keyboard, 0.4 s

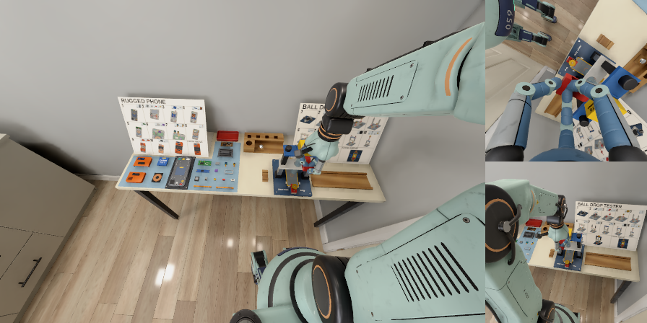R 230 477 293, -1 100 -6, 5 6 100, 6, tips 0 -16 146, 7 5 145, -6 5 145. Base. Camera 744, 0 84 55, 100 0 0

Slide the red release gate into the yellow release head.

> d7 w2 x6
